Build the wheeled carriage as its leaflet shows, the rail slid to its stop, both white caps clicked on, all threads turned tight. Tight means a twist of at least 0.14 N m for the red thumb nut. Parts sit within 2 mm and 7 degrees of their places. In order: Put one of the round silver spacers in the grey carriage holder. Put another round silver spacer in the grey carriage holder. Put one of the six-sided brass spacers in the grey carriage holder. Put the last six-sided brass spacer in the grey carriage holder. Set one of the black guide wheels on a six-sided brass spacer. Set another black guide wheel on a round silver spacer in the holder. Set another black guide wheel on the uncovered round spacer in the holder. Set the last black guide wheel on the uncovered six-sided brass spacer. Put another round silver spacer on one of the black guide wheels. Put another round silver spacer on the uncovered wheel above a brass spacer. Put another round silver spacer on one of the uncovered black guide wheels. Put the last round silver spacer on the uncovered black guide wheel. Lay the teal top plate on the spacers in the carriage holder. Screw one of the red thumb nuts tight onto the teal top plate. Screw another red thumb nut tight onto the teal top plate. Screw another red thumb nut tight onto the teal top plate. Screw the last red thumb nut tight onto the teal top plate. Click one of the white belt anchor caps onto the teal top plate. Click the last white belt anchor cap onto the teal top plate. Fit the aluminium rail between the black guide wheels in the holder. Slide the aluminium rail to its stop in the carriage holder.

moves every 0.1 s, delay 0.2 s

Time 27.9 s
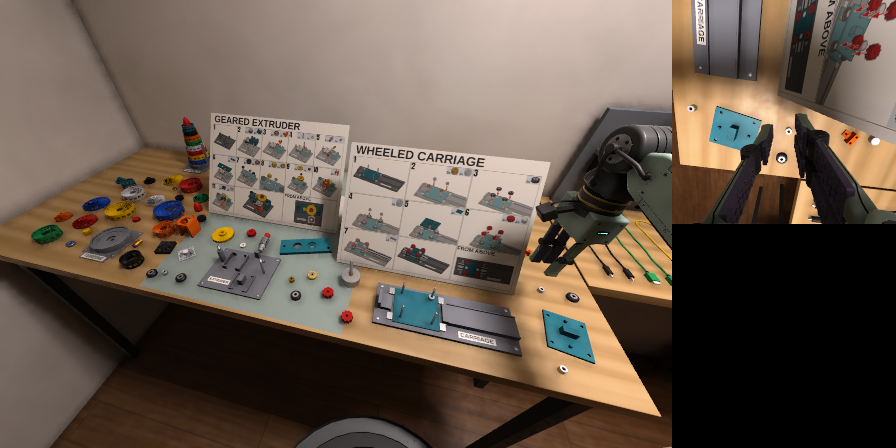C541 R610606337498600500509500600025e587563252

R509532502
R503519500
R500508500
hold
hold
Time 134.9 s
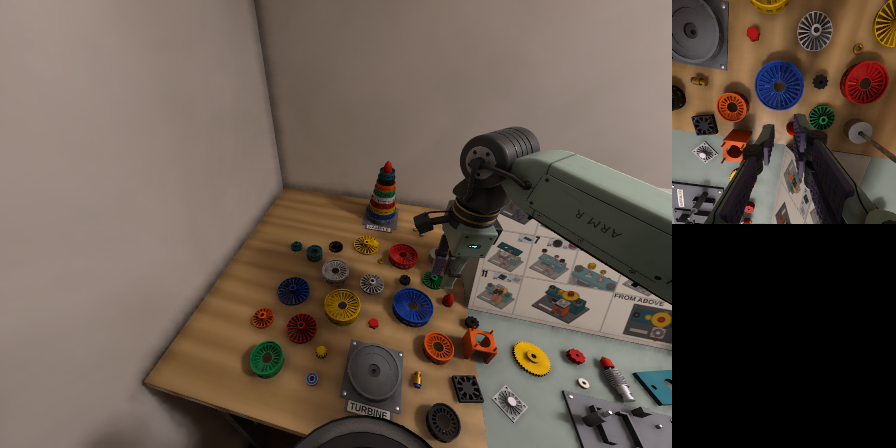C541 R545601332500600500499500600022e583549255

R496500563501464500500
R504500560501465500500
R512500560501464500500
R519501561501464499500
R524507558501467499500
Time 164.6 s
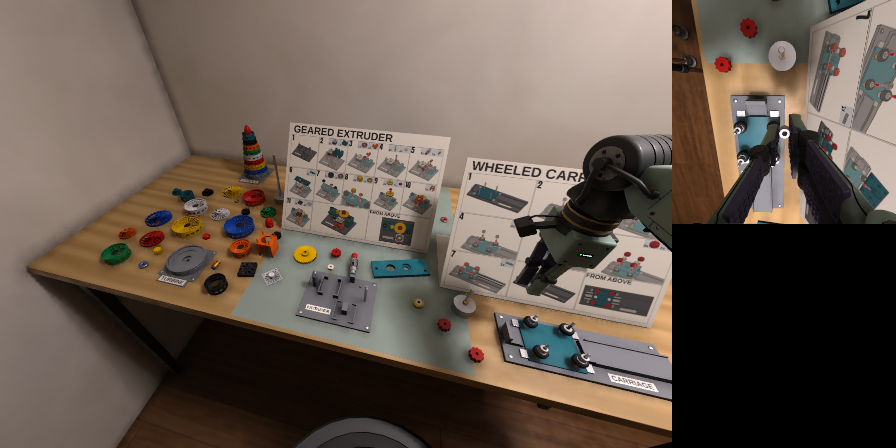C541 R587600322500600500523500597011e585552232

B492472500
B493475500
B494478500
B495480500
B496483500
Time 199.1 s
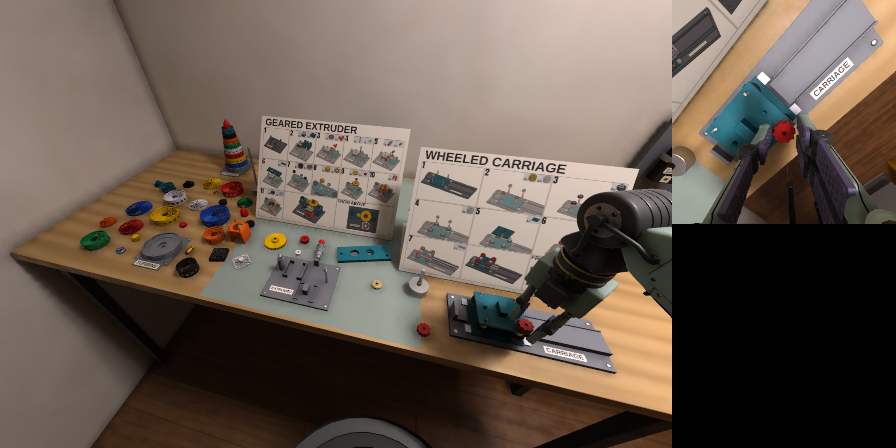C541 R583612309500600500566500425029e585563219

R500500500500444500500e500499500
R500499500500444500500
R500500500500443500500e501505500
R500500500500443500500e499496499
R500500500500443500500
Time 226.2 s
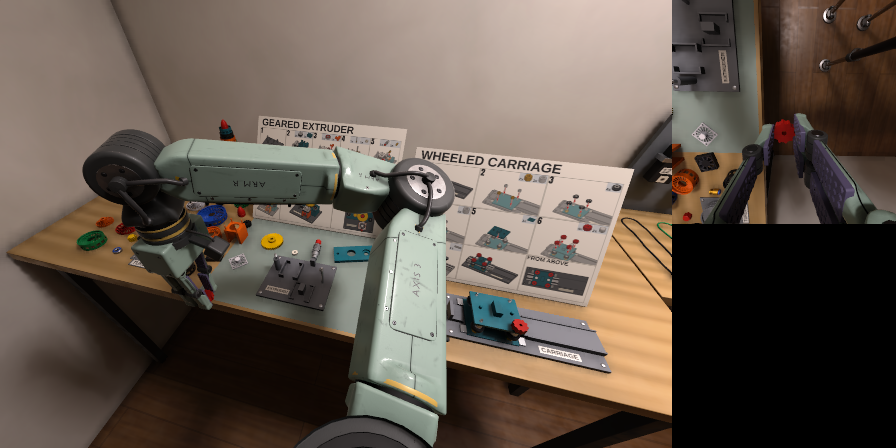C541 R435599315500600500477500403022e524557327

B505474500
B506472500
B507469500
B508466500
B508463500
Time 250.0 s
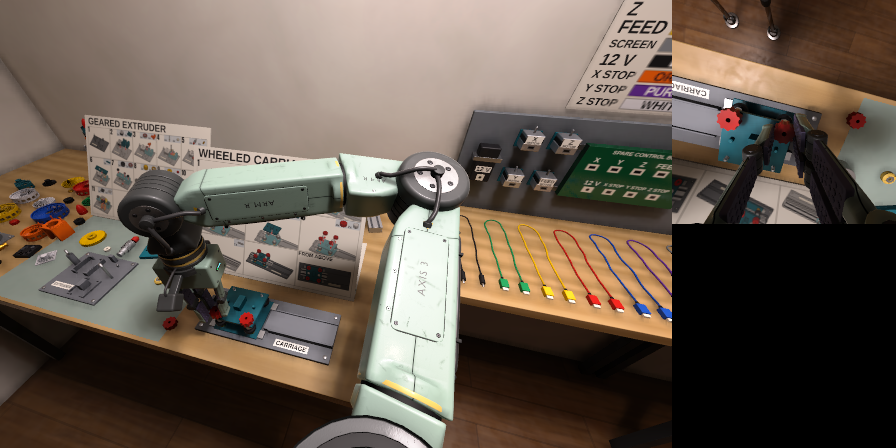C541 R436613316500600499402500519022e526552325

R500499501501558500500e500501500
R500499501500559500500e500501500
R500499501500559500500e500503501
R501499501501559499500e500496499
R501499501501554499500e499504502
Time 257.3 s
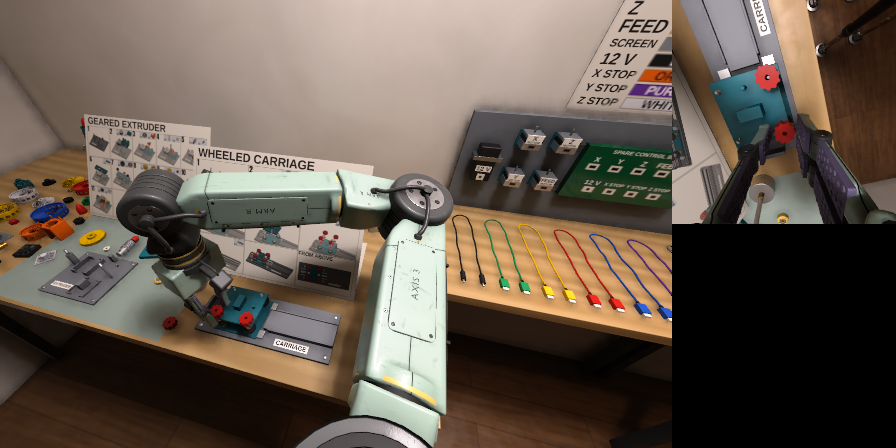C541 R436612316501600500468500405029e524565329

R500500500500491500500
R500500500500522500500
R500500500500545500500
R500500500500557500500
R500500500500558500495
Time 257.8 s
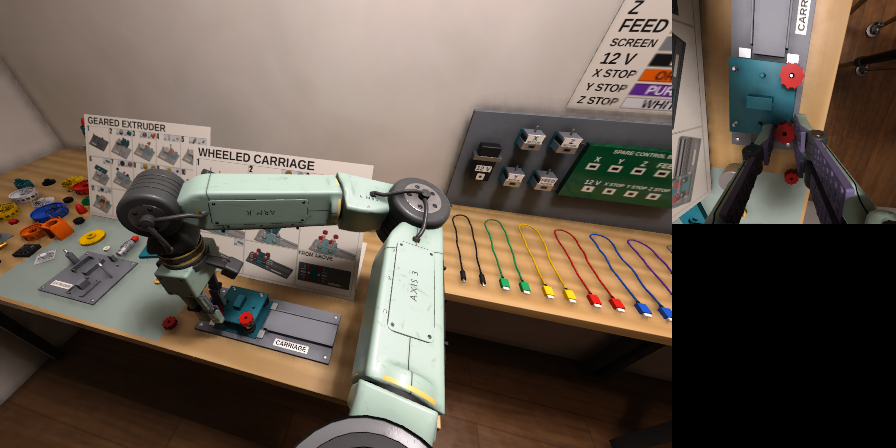C541 R436612316500600500468500405022e524565329

R500500500500558500500
R500500500500559500500
R500500501500559500500
R500500501500558499500
R500500501500558499500
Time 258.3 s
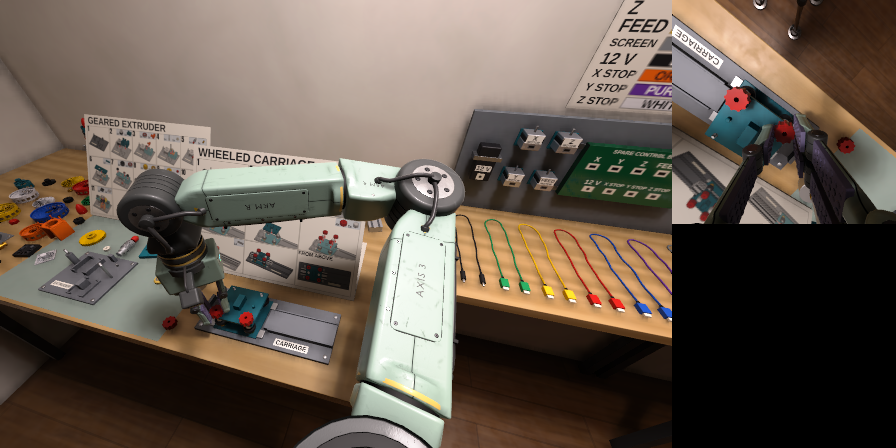C541 R436612316500600500402500479022e526555326

R500500501501558499500e500492498
R500500501501560500500
R500500501501558500500e500503501
R500500501500559500500e500500500
R500500501500558499500e499502501
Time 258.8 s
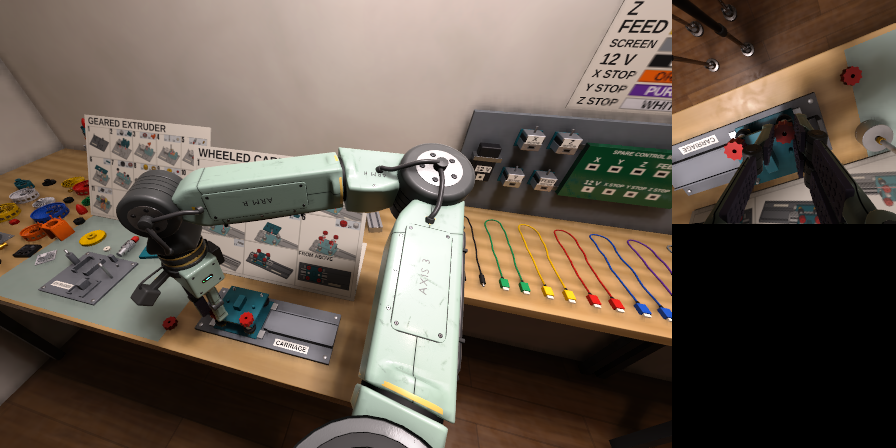C541 R436612316500600500432500574022e526551324

R500500501500558499500e500498500
R501500501501554499500
R501500501501537500500
hold
hold
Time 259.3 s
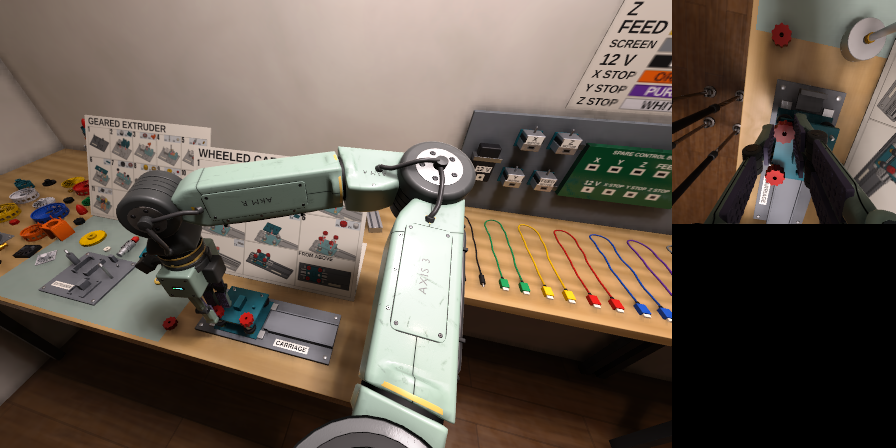C541 R436613316500600500517500599022e526548323

hold
R500500500500500500500
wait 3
R501500501500499500510e500505502
R501500501500494499507e499512505
R500500501500476499500
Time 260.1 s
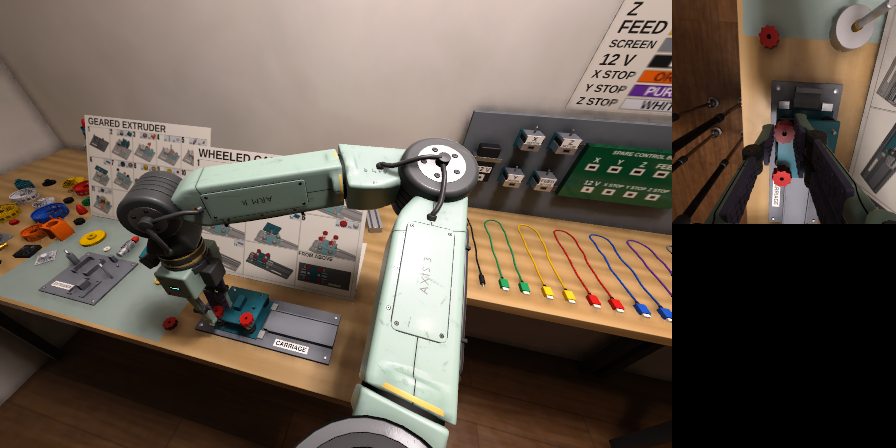C541 R436613316500600500519500598023e527549323

R499500500500457500500
R500500500500447501500
R501500500500445500500
R500500500500445500500
R499500500500445500500
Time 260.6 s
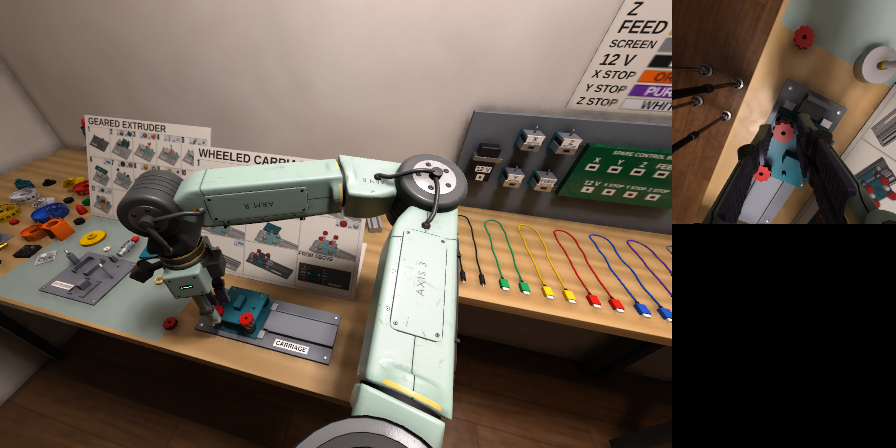C541 R436613316500600500460500592029e526558327

R500501500500444500500
R500500500500444500500
R500500499500445500500e498511503
R500500500500444500500e499504501
R500500500500445500500e502492498
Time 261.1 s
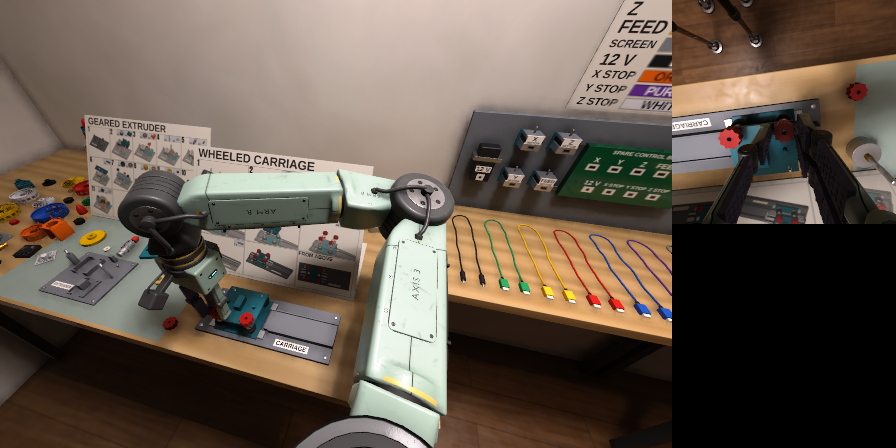C541 R436613316500600500402500518029e524566329

R500500500500444500500
R500500500500444500500e500503501
R500500500499444500500e501496499
R500500500500446500500
R500500500500449500486
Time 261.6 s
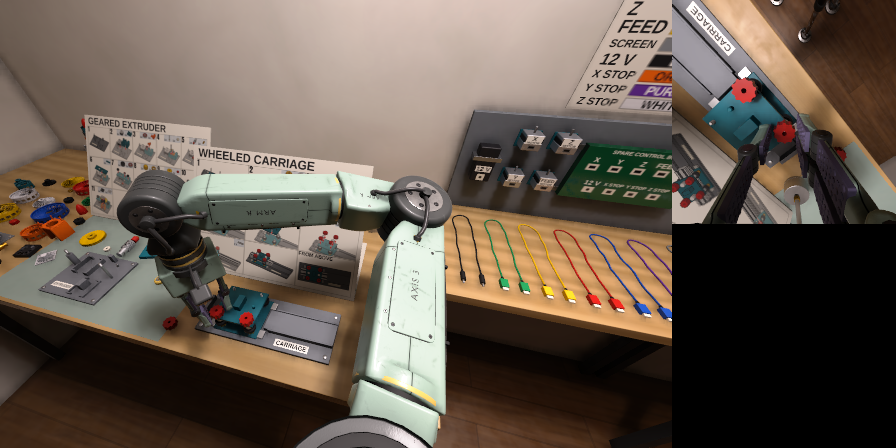C541 R436613316500600500431500428029e525565328

R500500500500467500500
R500500501500492500500
R500500500500523500500
R500500500500547500500
R500500500500560500500
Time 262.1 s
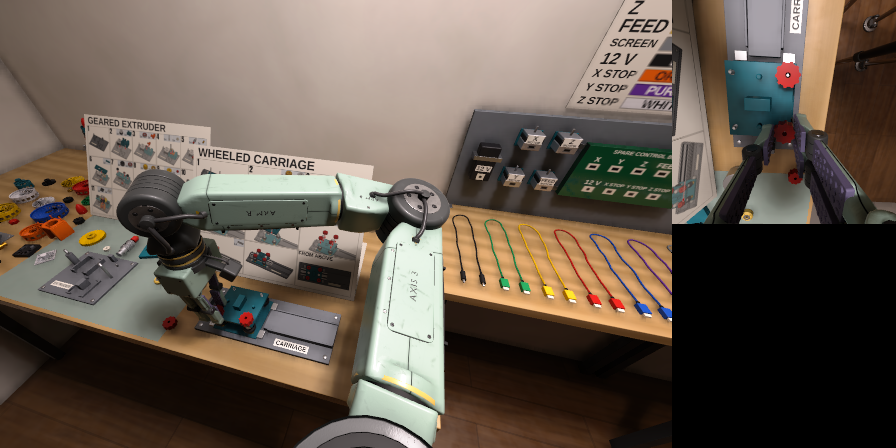C541 R436612316500600500477500403022e524566329

R500500500500562500500
R500500500500562500490
R500500500500562499500
R500500501500562499500
R500500501501563499500
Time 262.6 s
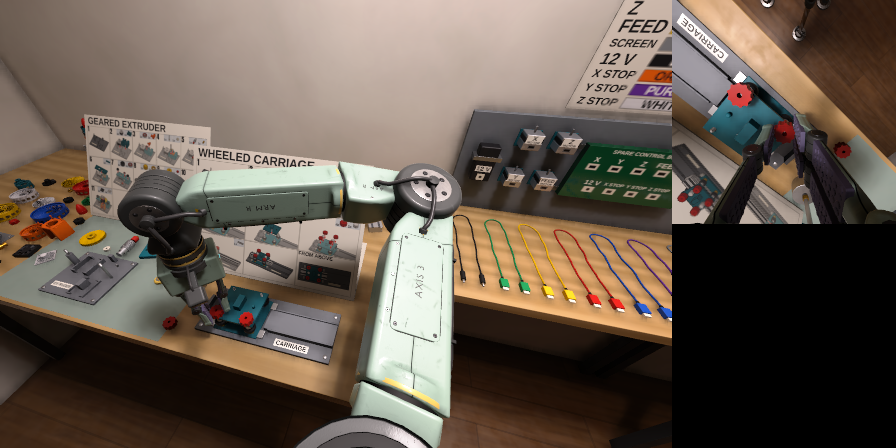C541 R436612316500600500404500471022e526556326

R500500501501562499500e500489497
R500500501501561499500e500495499
R500500501500561500500e500503501
R500500501500562500500e500498499
R500500501500553500500e500495498
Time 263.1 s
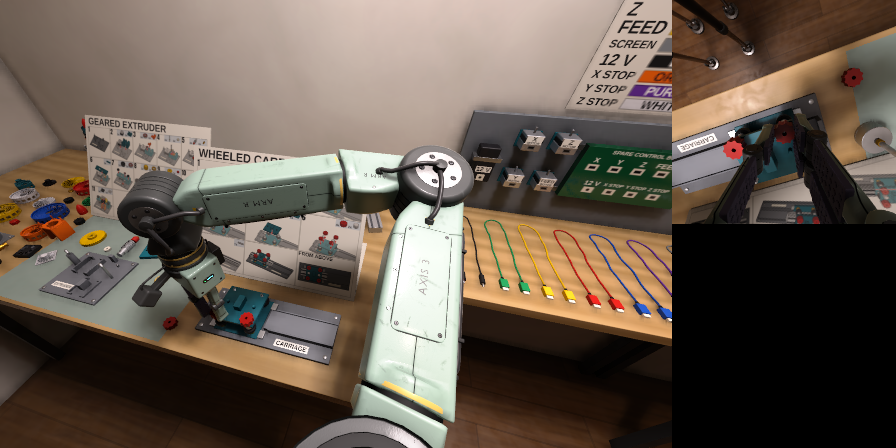C541 R436613316500600500431500572022e526551324

R500500501501544499500e499501501
R500500501501532499500
R500500501500525500500
R500500501500519500500e501495498
R501500501501514500500
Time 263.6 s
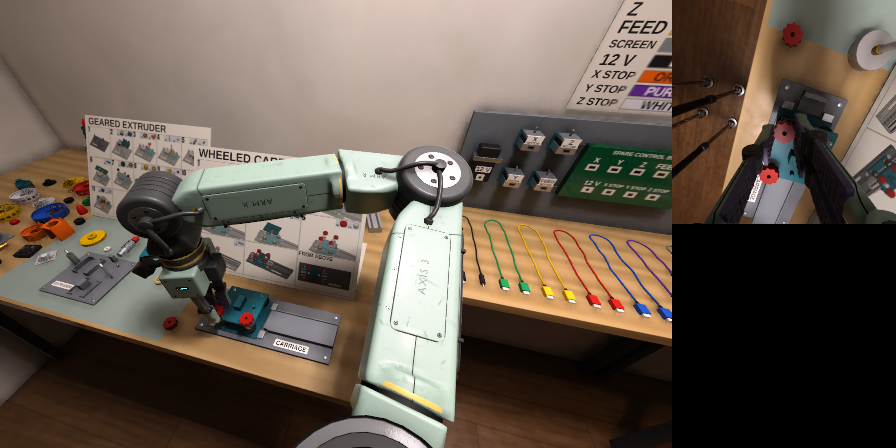C541 R436613316501600499502501600022e526550324

R501500501501509500500
hold
hold
R500500501500500499510
R500500501500500499508
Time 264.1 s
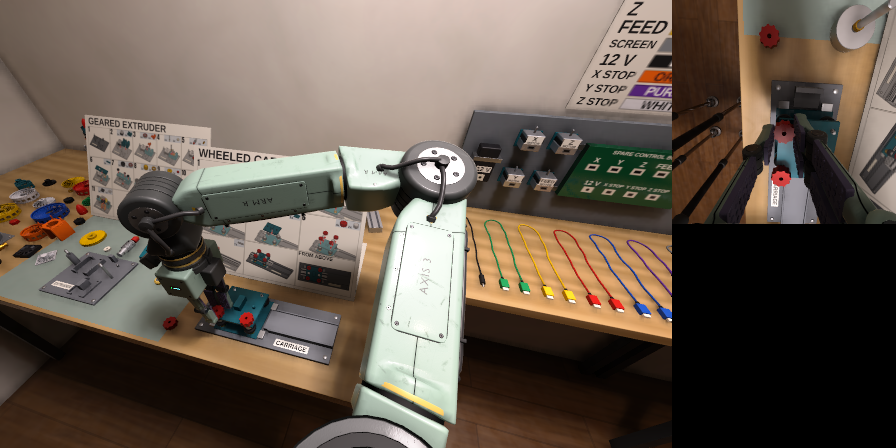C541 R436613316500600500519500598022e526549324

R500500501500500500500
hold
R500498499500500500506
R500492499500499500500
R497486500500495500500
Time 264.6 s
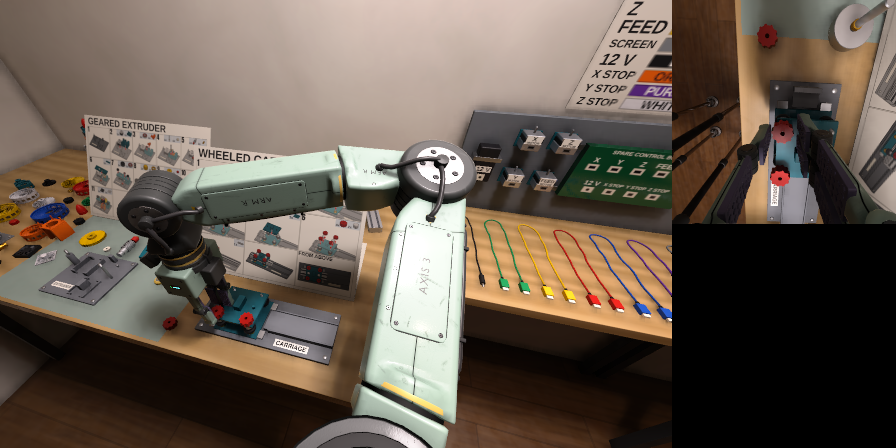C541 R436613316500600500519500598030e526549324

R488485500500485500500
R478489500500474500500
R474494500500467500500
R475497500500465500500
R477499499500466500500
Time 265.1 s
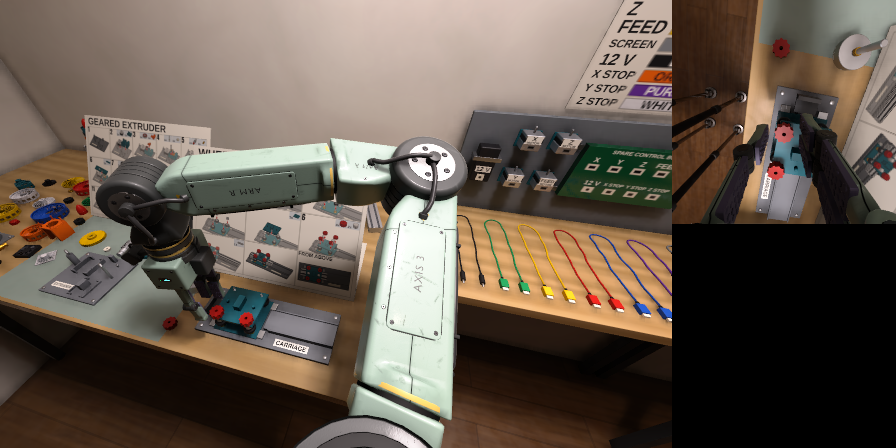C541 R430607316500600500493500600036e519550326

R478500499500467500500
R479502500500467500500
R479503500500466501500
R479506499500465501500
R480509500500466500500
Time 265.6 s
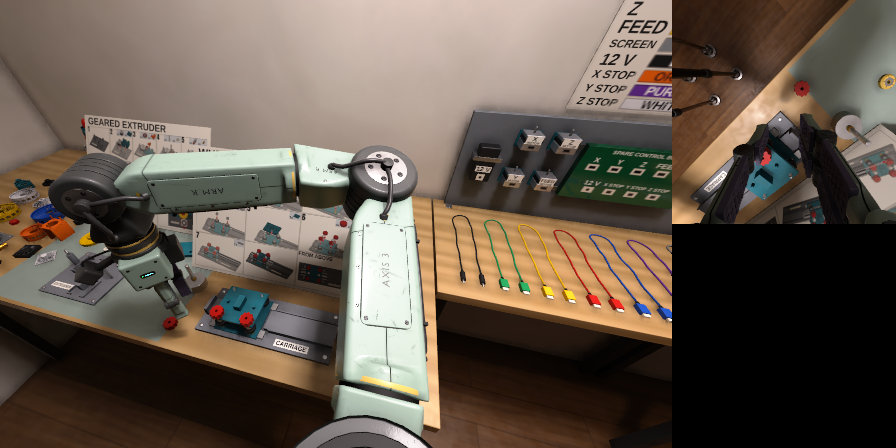C541 R419607316501600500438501578036e506555330

R481516499500466500500
R483521500500469500500
R489523500500479501500
R494519500500490501500
R499511500
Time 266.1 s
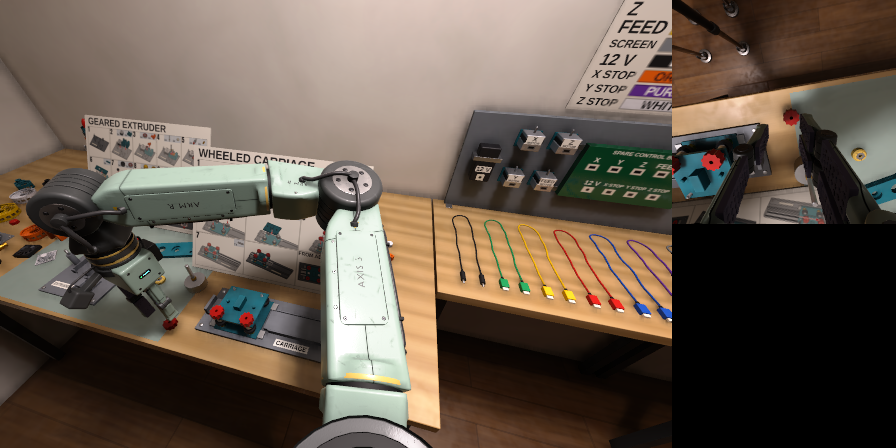C541 R409614315501600500405501532036e497563332

hold
R500501500
R500500500
R500501500
R500506501
R499512502
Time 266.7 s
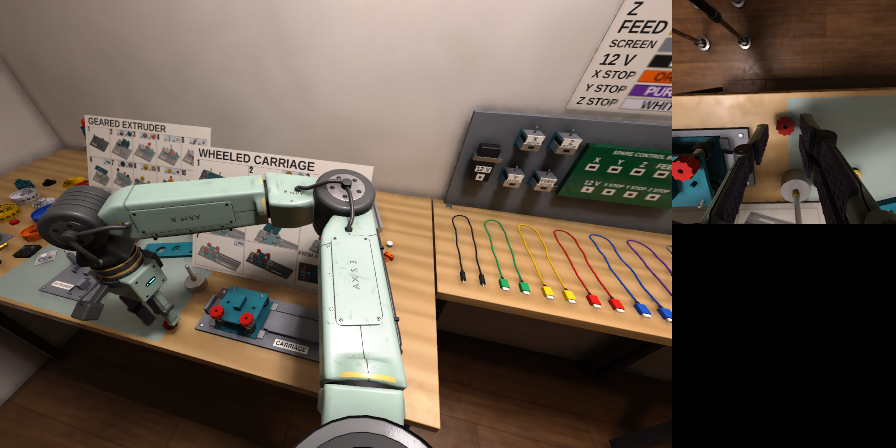C541 R408618315500600500404500527036e497565332

R499515502
R499514501
R500509500
hold
hold
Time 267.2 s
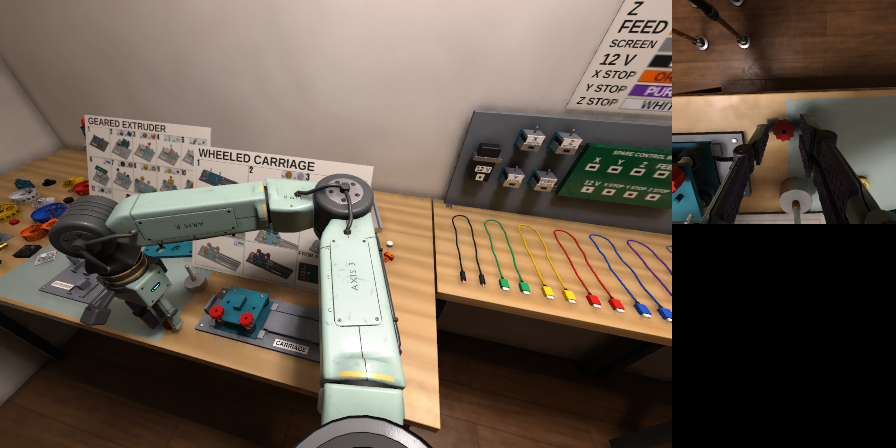C541 R408624316500600500404500528036e497568333

R500500500500500500481
hold
hold
hold
hold
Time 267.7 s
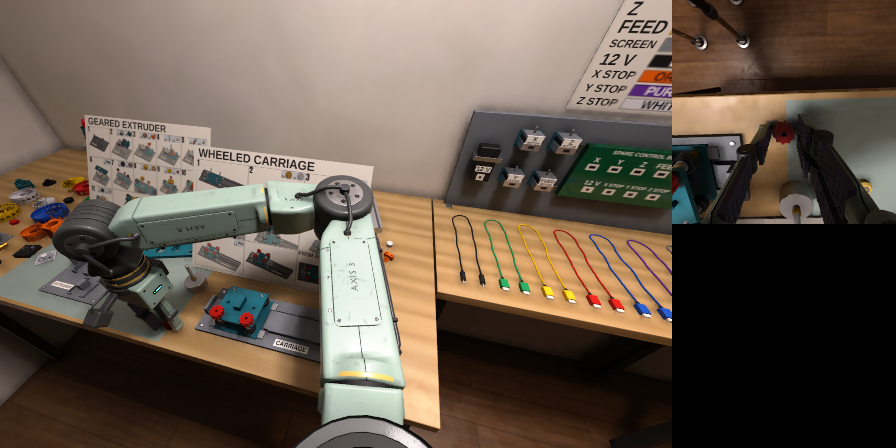C541 R408625316500600500404500528023e497568333

hold
R500499500500500500493
R500499500500500500504
hold
hold
hold
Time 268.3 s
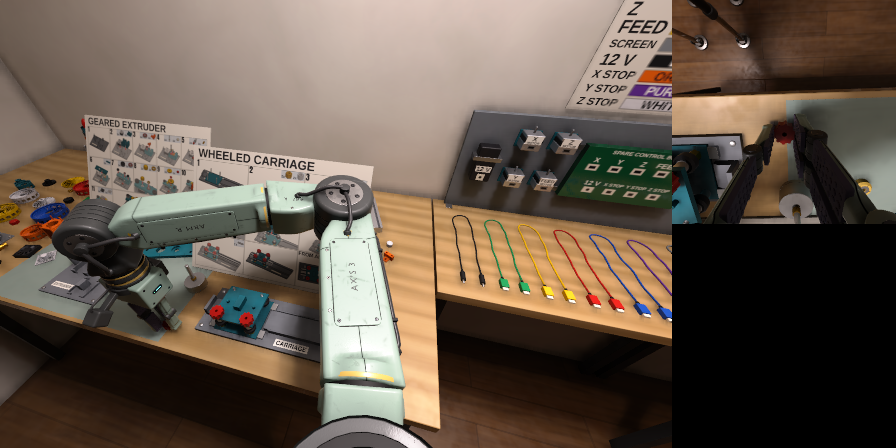C541 R408624316500600500404500528022e497567333

hold
R500492500500498500500
R501483501500495500500
R503472502500485500500e502493499
R507467503500475500500
R512468505500468500500
R517474508500466500500e515486497
R521481509500465499500e521484496
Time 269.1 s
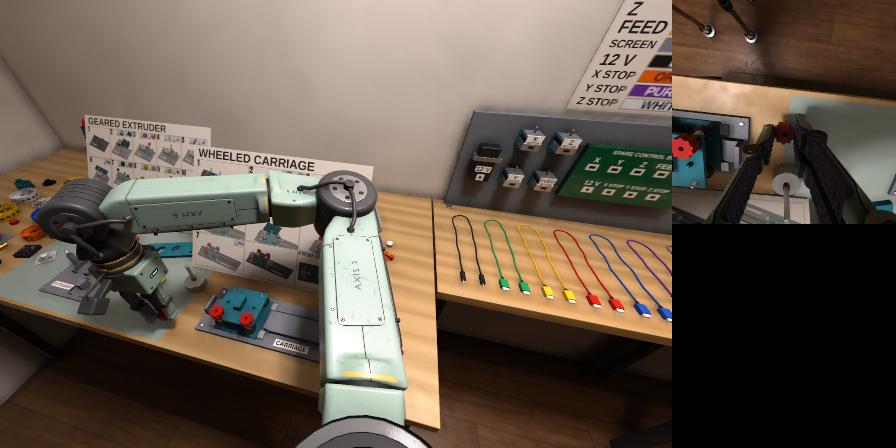C541 R410613317500600500400500502022e499564332

R523486510500465500500e523492497
R525492511500465500500e526493496
R526496512500465500500e528493495
R528499512500465499500e528498495
R529501513500465500500
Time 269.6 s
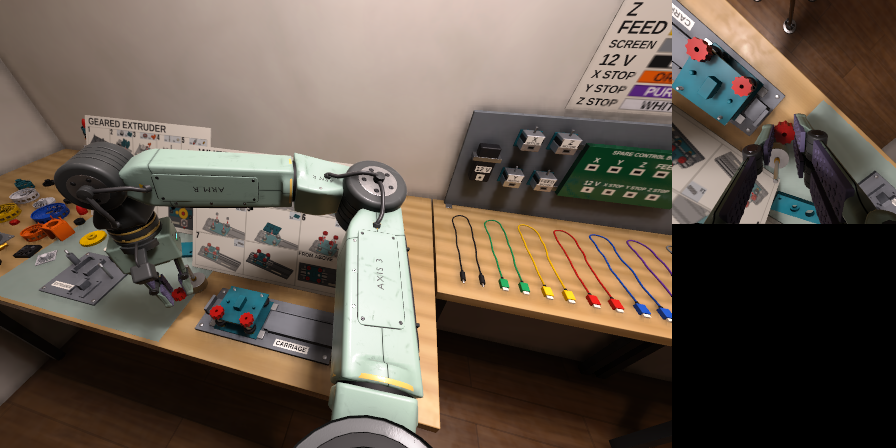C541 R422605322500600500418500443022e512559330

R533505515500465500500
R533507515500469500500
R525511511500480499500
R516513507500491499500
R507510503
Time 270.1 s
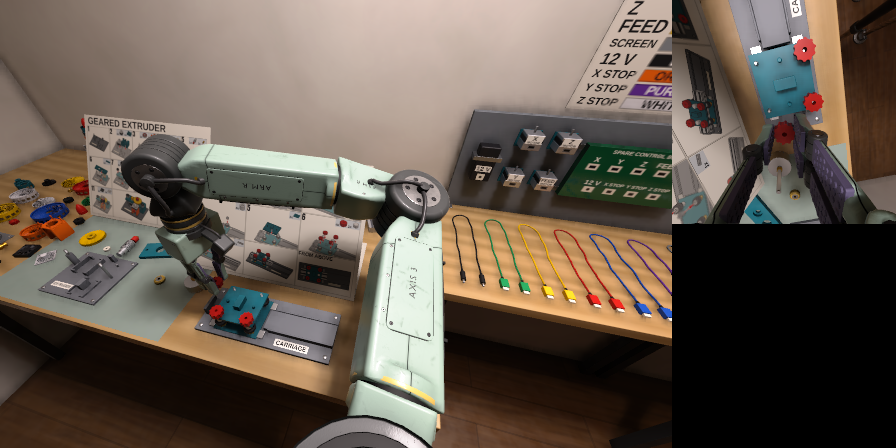C541 R437606329500600500462500407022e527565328

R502504500500499500500
hold
hold
hold
R500500501
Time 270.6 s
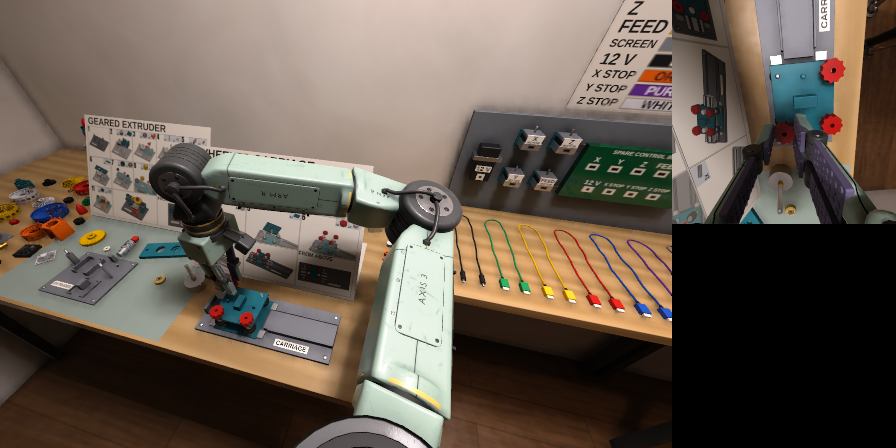C541 R440610330500600500467500406022e528567328

R501501502
R501503502
R500505501
R500505500
R500505499
hold
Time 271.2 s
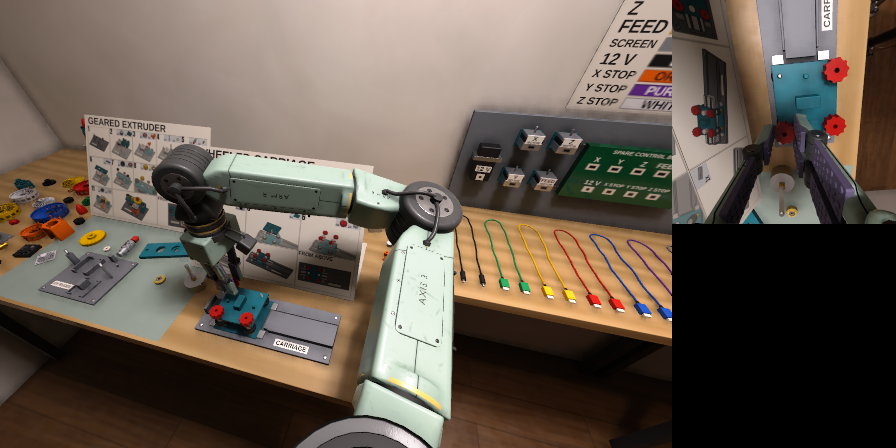C541 R440611331500600500467500406022e528568328

R500501500
hold
hold
R500500500500523500500
R500500500500546500500
R500500500500558500500
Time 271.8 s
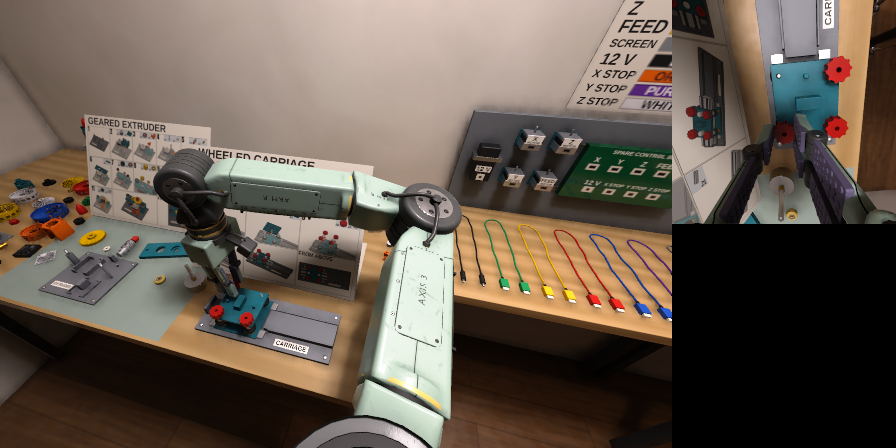C541 R440612330500600500465500406022e529567328

R500500500500559499500
R500500500500560499500
R499500500500559500500
R499500500501558500500
R499500500501558499500
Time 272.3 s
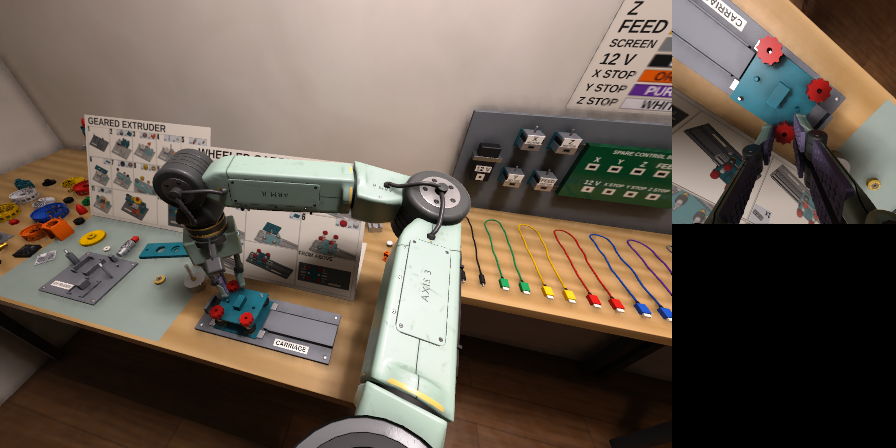C541 R440612330500600499402500481022e530560326

R499500500500558499500
R499500500500558500500
R499500500500558500500e500487496
R499500501500558500500e499498500
R499500501500558500500
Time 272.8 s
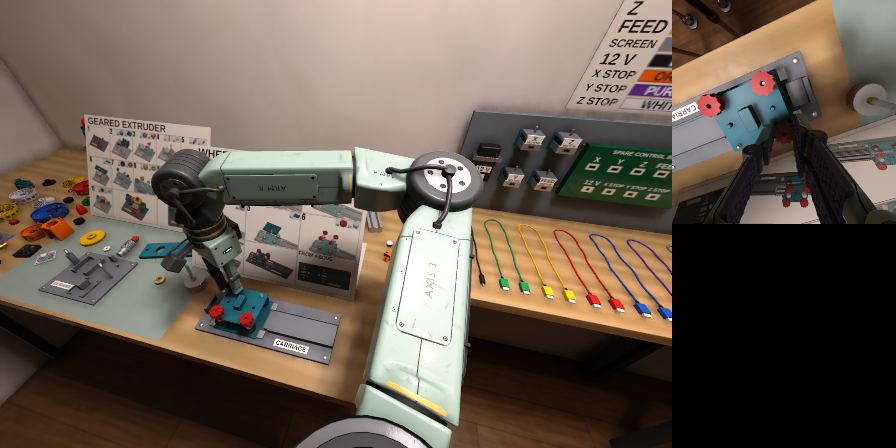C541 R440612330500600500433500574022e530551323

R499500501500558500500e499499500
R499500501501559499500e498501501
R499500501500558499500e499500500
R499499501500559500500e500503501
R500499501501558500500
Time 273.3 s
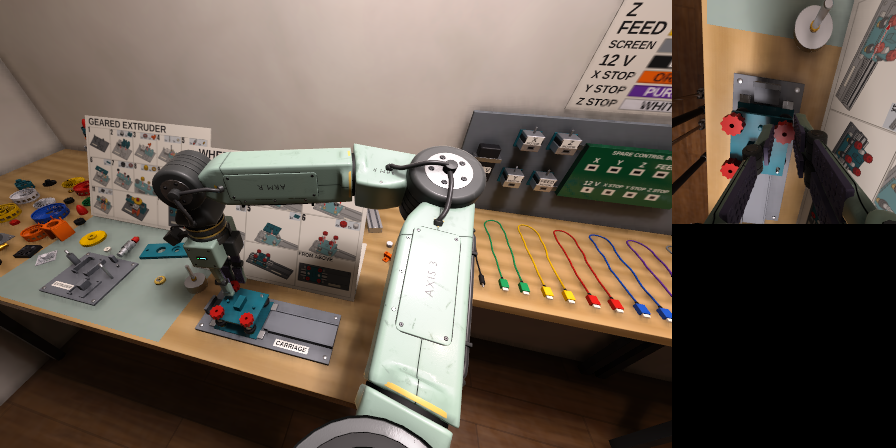C541 R440612330501600500530500596022e529551323

R500499501501559500500e501503501
R500499501501556500500e499503501
R500499501500535500500
R500499501500514500500
hold
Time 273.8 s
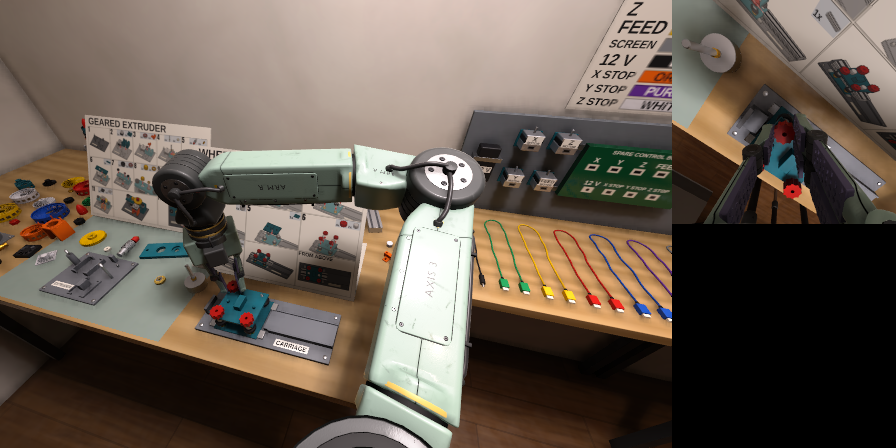C541 R440612330500600500596500528022e530551323

hold
R500499500501499500510
R500499500501494500507
R500499500500475500500
R500500500500454500500
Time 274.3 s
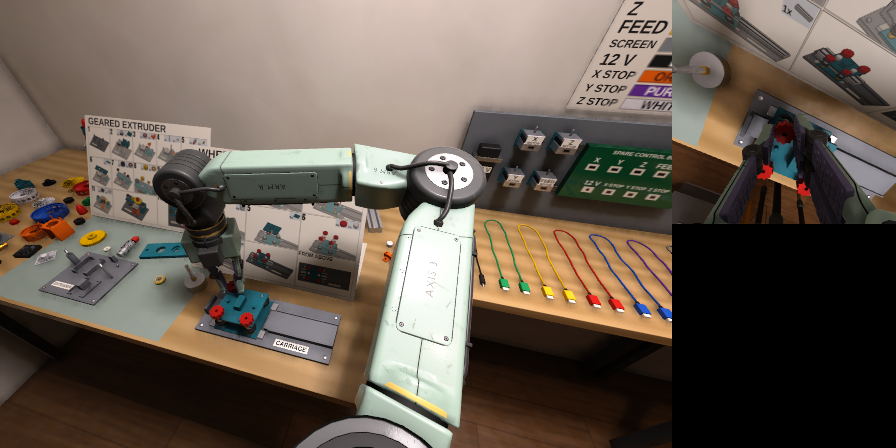C541 R440612331500600500597500523024e530551323

R500501500500443500500
R501501500500441500500
R500500500500442500500
R500500500500441500500
R500500500500441500500
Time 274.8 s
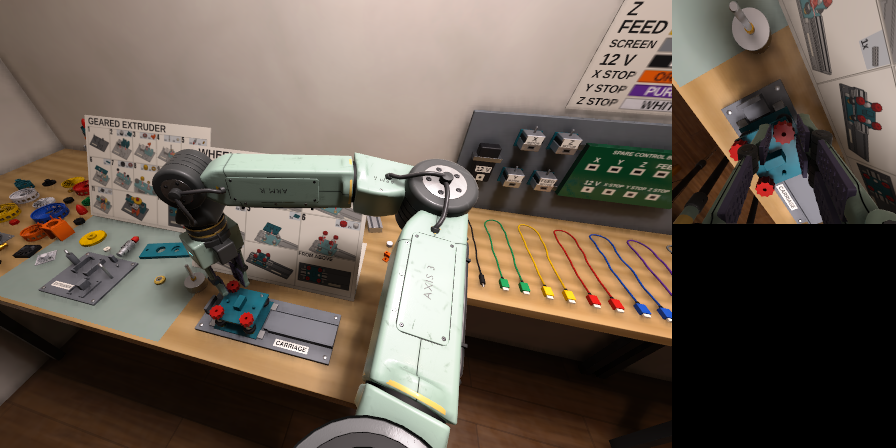C541 R440612331500600500548500588029e530559325

R500500500500441500500
R500500500500441500500
R500500500500440500500e500500500
R500500500500442500500
R500500500500442500500
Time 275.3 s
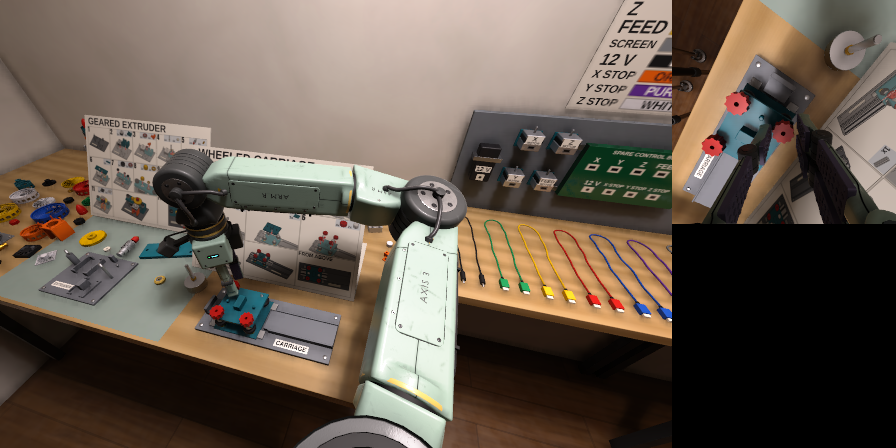C541 R440612331500600500447500585029e529565327

R500501500500441500500e500499500
R500500500500441500500
R500499500500442500500e501501500
R500500500500441500500e500500500
R500500500500441500500e501495499
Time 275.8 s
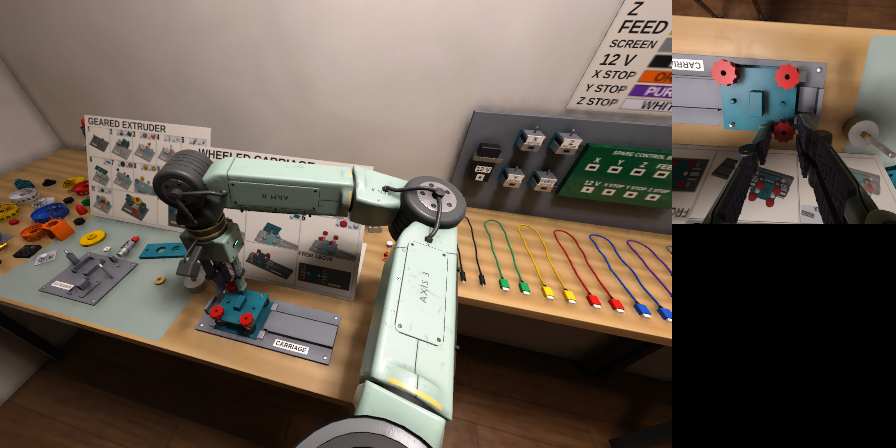C541 R440612331500600500400500498029e529566327

R500500499500441500500
R500501500500440500500
R500500501500445500489
R500500500500464500500
R500500499500491500500
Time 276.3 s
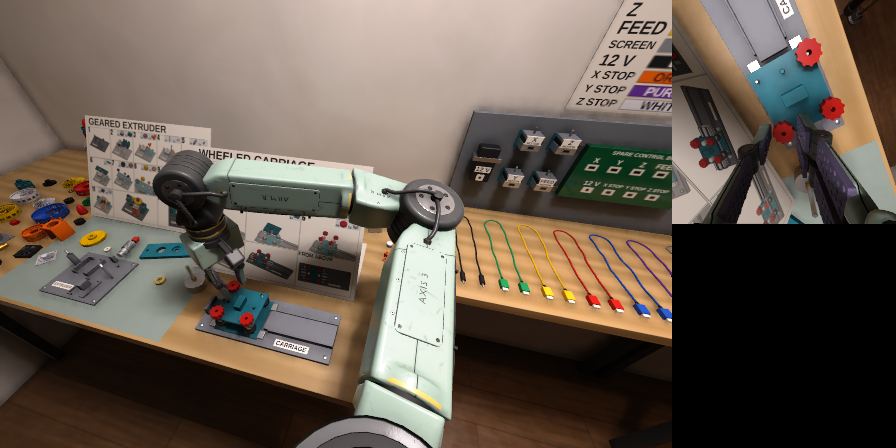C541 R440612331500600500451500413029e528568328

R500500500500522500500
R500500500500545500500
R500500500500557500495
R500500500500559500500
R500500500500558500500
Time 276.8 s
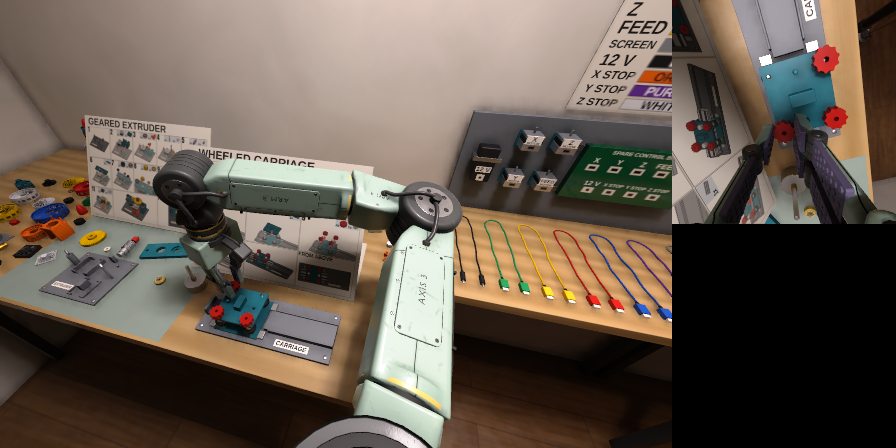C541 R440612331500600500433500425022e529565327

R500500500500558500500
R500500500500559500500
R500500500500558500500
R500500500500560500500
R499500500500558500500
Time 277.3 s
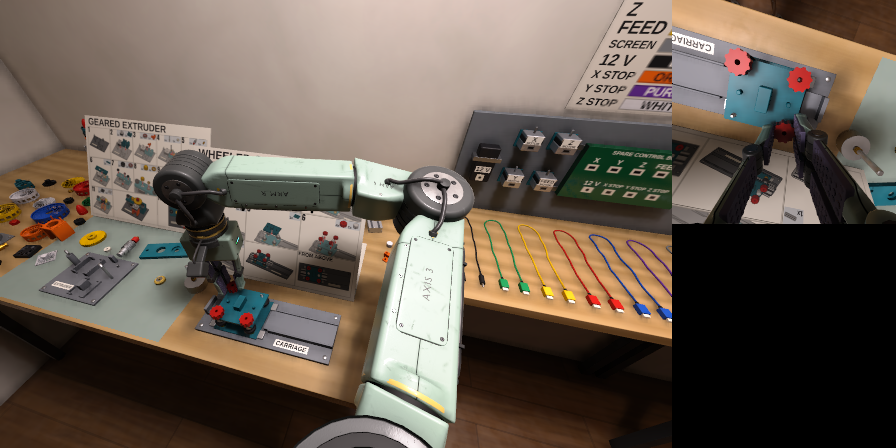C541 R440612331500600500402500520022e530557325

R499500500500560500500
R499500500500559500500e499494498
R499500500500559500500
R499500501500558500500e500500500
R499500501500559500500e499502501
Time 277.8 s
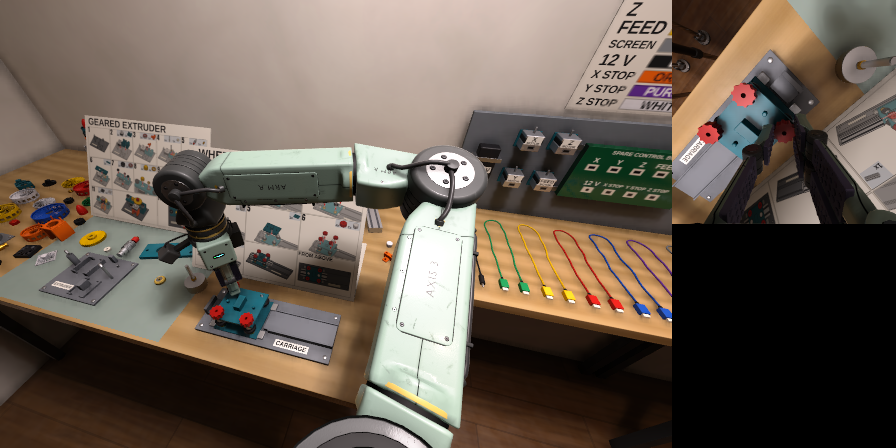C541 R440612330500600500467500595022e530550323

R499500501500559500500e499501501
R499500501500560500500e499502501
R500500501500558500500e499498499
R500500501500559500500e500504501
R500500501500556500500e500500500
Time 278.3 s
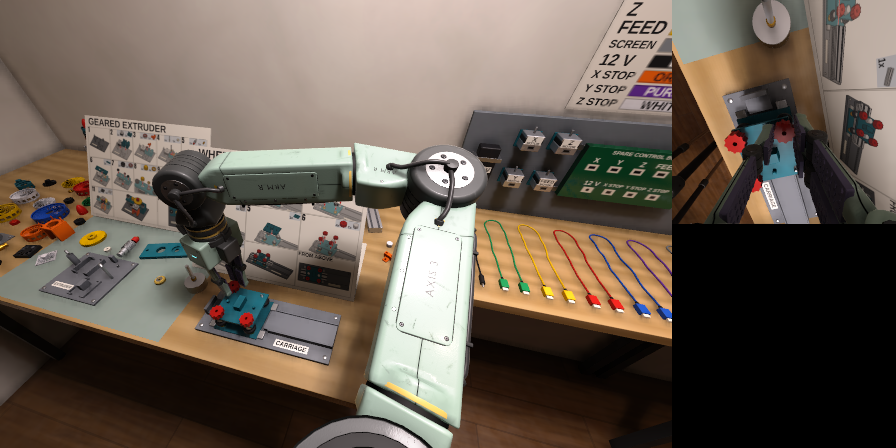C541 R440612330500600500565500576022e530551323

R500500501500537500500
hold
hold
hold
R500500501500499500510
